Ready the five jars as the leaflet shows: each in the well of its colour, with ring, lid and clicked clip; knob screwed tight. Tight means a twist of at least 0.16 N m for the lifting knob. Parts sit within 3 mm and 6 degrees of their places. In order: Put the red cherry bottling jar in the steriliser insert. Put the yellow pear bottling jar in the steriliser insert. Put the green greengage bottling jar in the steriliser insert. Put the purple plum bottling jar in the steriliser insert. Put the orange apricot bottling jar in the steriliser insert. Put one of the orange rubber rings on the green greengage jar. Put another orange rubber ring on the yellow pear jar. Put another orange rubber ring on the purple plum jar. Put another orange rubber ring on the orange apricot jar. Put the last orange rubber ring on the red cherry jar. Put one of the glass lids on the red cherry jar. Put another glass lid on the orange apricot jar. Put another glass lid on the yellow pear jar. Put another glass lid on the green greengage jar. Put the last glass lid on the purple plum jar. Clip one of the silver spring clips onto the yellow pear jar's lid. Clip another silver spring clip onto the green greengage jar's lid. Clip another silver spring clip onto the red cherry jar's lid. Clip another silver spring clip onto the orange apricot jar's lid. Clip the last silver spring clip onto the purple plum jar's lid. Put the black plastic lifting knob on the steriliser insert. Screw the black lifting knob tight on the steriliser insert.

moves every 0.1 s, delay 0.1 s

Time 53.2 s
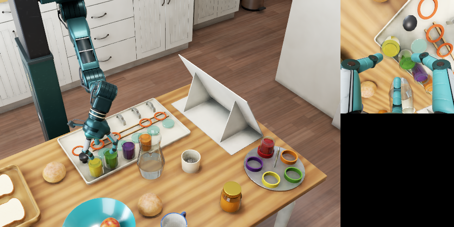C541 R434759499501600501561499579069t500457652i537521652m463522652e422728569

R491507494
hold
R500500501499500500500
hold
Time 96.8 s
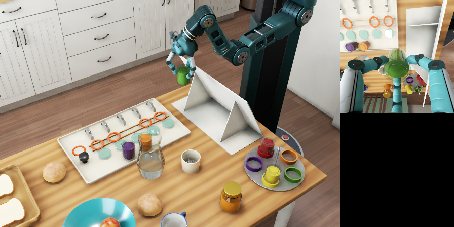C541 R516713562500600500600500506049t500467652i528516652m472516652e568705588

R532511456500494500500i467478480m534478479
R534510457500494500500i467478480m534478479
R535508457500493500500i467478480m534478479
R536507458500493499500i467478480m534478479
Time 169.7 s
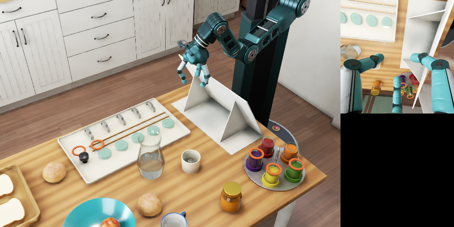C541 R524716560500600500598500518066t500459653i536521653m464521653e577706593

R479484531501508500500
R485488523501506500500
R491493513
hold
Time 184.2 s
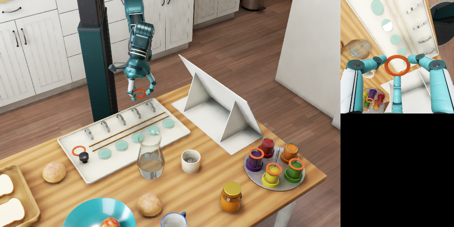C541 R470724546500600500540500592054t500465652i530518652m469518652e469716606

R500474500e500476499
R500473500t500502499i497498499m503498499e500475498
R500477500m503498499e500478499
R500481500t500503499i496497499m504497499e500481500
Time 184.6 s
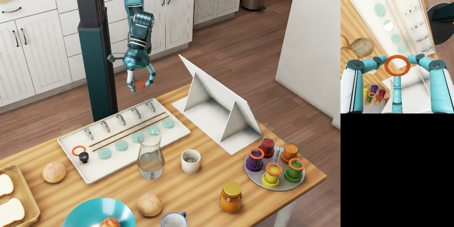C541 R470713546500600500540500592053t500465652i530517652m469518652e469706606

R500483501t500505499i494496498m506496498e500482501
R500487501t500506499i493496498m507495498e500485503
hold
Rt500505499i494496499m506496499
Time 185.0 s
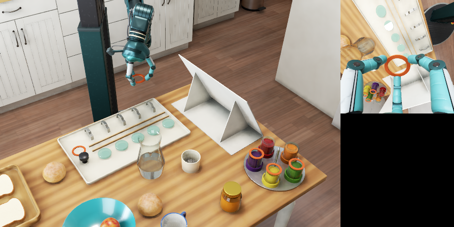C541 R470707547500600500540500592052t500466652i530517652m470518652e469699606

Rt500504499i496497499m504497499
Rt500503499i497498499m503498499
Rt500502499i498498499m502498499
Rt500501500i498499500m502498500 B500500501
Rt500502500 B502500507
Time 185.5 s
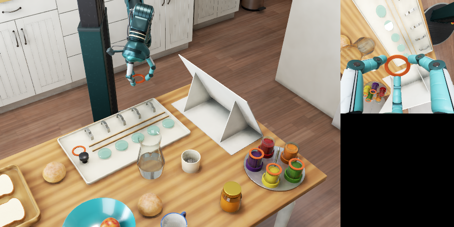C541 R470707546500600500540500592053t500466652i530517652m469518652e469698607

Rt500504499i495497499m505496499 B504500518
Ri496497499m504497499 B507500531
Rt500503499i497498499m503498499 B509500542
Rt500501500i498498499m502498499 B511501552
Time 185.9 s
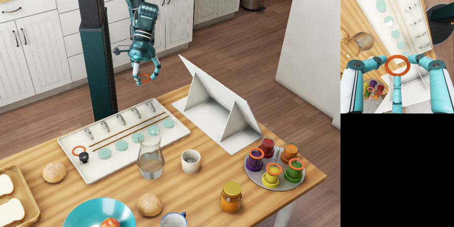C541 R477707548500600500535500594053t500466652i530517653m469518653e474698608

R502499501i499499499m501499499 B513501560
Rt500501500 B515501567
R501500501i499499500 B516501572
Rt500503499i497498499m503498499 B517501577
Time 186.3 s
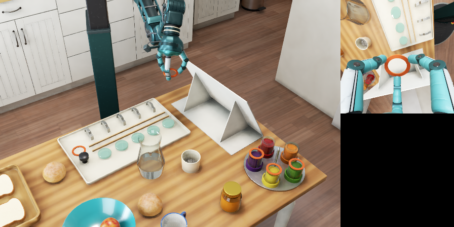C541 R505707558500600500519500598054t500465653i531518652m469518652e491698617

Rt500504499i495497499m505497499 B518501579
B518501580
R500499501 B518501579
Ri496497499m504497499 B517501577
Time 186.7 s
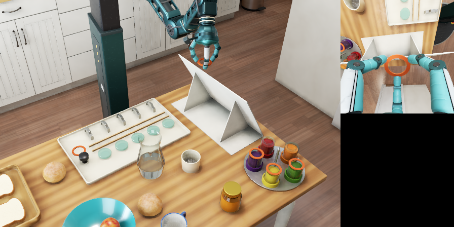C541 R540707579500600500496500600053t500466652i530517652m469518652e512698632

Rt500503499i497498499m503497499 B516501572
Rm503498499 B514501565
Rt500502499i498498499m502498499 B513501557
R499500499t500503499i497498499m503497499 B511501548
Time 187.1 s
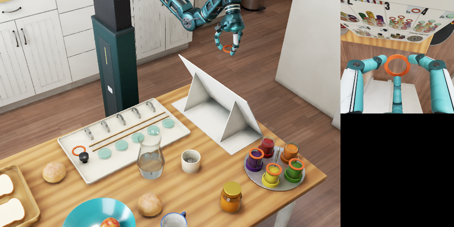C541 R566707605500600500474500597053t500466652i530517652m469518652e528698651

R499500499t500504499i496497499m504497499 B509501538
Rt500506498i493495498m507495498 B506500527
Rt500507499i492495498m508495498 B503500516
R498500498i493495498 B502500505
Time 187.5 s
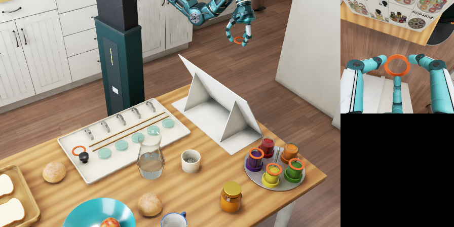C541 R578707621500600500463500593053t500466652i530517652m469518652e535698662

Rt500505499i493495498m507495498 B503500496
Rt500504499i495497499m505496499 B507500489
Rt500503499i497497499m503497499 B512500483
Rt500502500i498498500m502498500 B517500478
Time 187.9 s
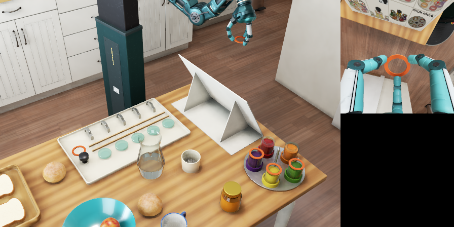C541 R578707621500600500463500593052t500466652i530517652m470517652e535698663

R501500501i499499500m501498500 B521500472
Rt500501500i499499500m501499500 B525499466
Rt500501499 B529499460
R500500499i499499500m501499500 B534499456
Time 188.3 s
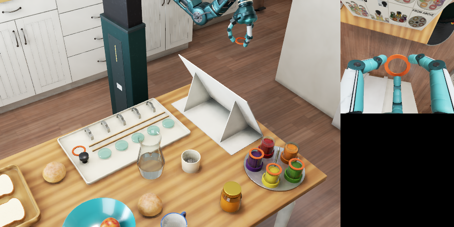C541 R579707618500600500470500596054t500466653i530518653m469518652e539698663

B538499452
Rm501499499 B541498446
Rt500503500i497498499m503497499 B544498441
Ri496497499m504497499 B548497438
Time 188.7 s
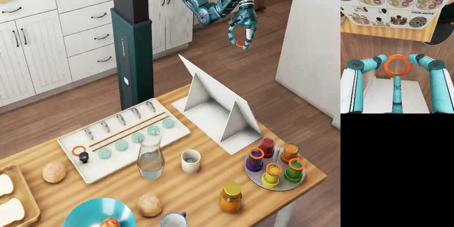C541 R579707612500600500484500599054t500465652i531518653m469518653e546698662

R500500499t500504499m504497499 B551497434
Rt500503499i497498499m503498499 B554497430
Rt500502499i498498499m502498499 B557496427
R500500500500501500500i499499500m501499500 B559496423
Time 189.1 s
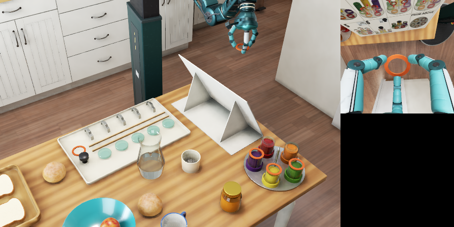C541 R578707604500600500503500600053t500466652i530517653m469518652e555698660

Rt500501500m501499500 B561495421
Rt500502499i497498499m502498499 B563495419
Rm503498499 B564495417
Ri497498499 B566494416
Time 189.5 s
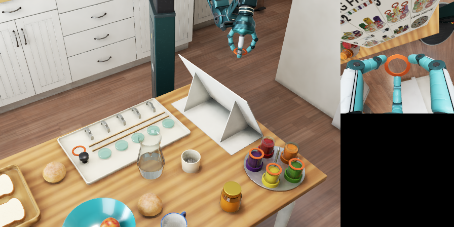C541 R574707595500600500528500596054t500465652i530518653m469518652e565698654

Rt500504499i496497499m504497499 B567494414
Rt500506499i493495498m507495498 B567494415
Rt500507499i492495498m508495498 B567494415
Rt500506499i493495498 B568494414
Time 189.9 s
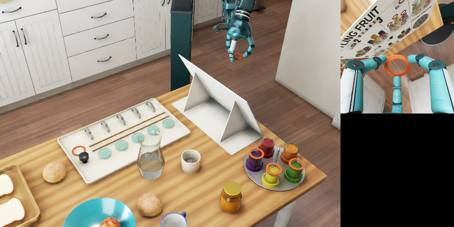C541 R569707588500600500548500588053t500466652i530517652m469518652e574698646

Rt500504499i495497499m505496499 B568494415
Rt500503499i497498499m503497499 B567494415
Rt500502499i498498499m502498499 B566494416
Ri498499499m502498499 B565494418
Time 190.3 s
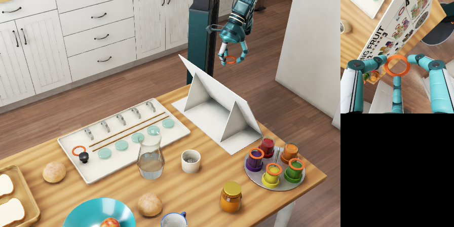C541 R560707580500600500572500570052t500466652i530517652m469518652e581698636

Rt500501500i499499500m501498500 B563495420
Rt500503499i497498499m503497499 B561495422
Rt500505499i494496499m506496499 B560495424
Ri494496498 B558495427
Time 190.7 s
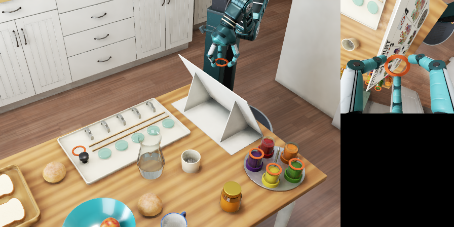C541 R551707575500600500586500550054t500465652i530517652m469518652e585698624

Rm505496499 B555495431
Rt500503499i496497499m504497499 B552496434
R499500500i498498499m503497499 B549496440
Rt500502500i499499500m502498500 B546497444
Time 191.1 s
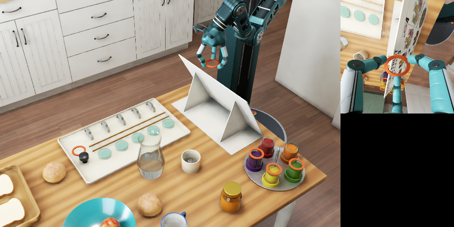C541 R543707574500600500595500533052t500466652i529517652m469518652e586698614

Rm501498500 B542497448
R500500500i498498499m502498499 B539497453
Ri498498499m502498499 B535498459
R500500500t500501499i499499499m501498499 B531498466
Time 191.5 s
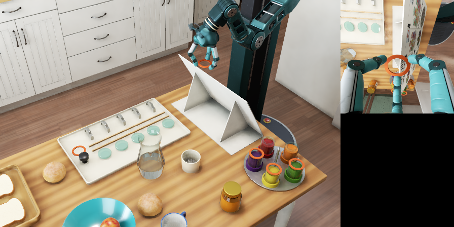C541 R534707574500600500599500513053t500466653i530517652m469518653e585698606

Ri500499500 B527498471
B523499476
R500500501500499500500t500504499i496497499m504497499 B518499483
Rt500507499i491494498m508494498 B514499486
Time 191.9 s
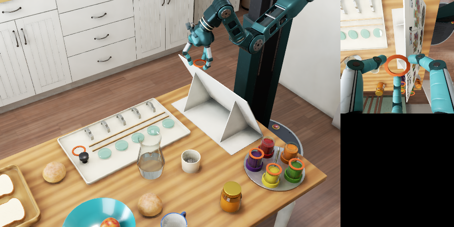C541 R530707574500600500600500503054t500465652i531518652m469518652e584698600

R500499500t500509498i489493497m510493497 B510499489
R500499500t500507498i492494497m509494497 B505499494
Rt500505498i495496498m506496498
Rt500503499i497497499m504497499
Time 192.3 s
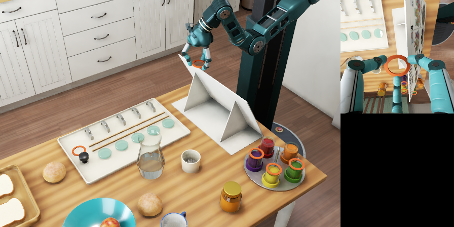C541 R530707572500600500600500500052t500466652i529517652m470517652e584698598

Rt500502499i498498499m502497499
Ri497498499m503497499
Rt500504499i496497499m504497499
Rt500506499i493495498m507495498
